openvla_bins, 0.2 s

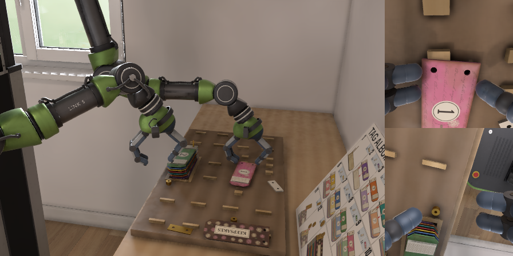R -90 89 1007, -1 93 37, -99 3 -12, 50, tips 0 -34 131, 12 33 133, -12 33 132. L 170 109 1203, 1 93 36, 95 10 -29, 50, tips 0 34 131, 12 -33 132, -12 -33 132. Base. Camera 583, 1 -93 -37

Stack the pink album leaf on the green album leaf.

128 128 128 128 128 128 102 128 128 128 128 128 128 128 128 128 128 130 129 128 128 128 101 128 128 128 128 128 128 128 128 128 128 128 128
